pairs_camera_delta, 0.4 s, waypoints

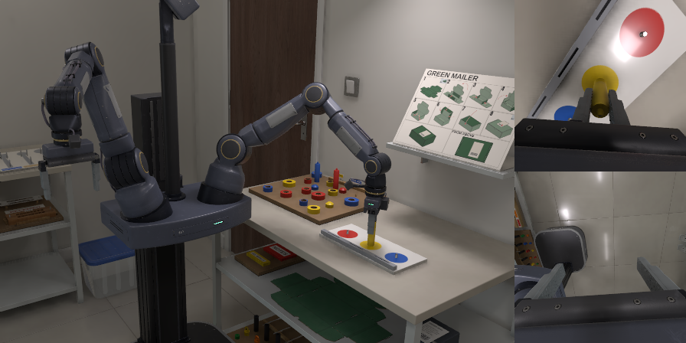R -461 46 1278, -1 95 30, -81 17 -56, 110. L 381 191 1705, -2 95 30, 38 -27 89, 23. Base. Camera 754, 1 -96 -30

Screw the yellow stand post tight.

R: position x=+0 y=+0 z=+0 | L: position x=+1 y=+1 z=+1 rotation rx=+0.2 ry=+0.0 rz=-0.4 grip=+11 | base forward=+0 left=+0 turn_left=+0.0
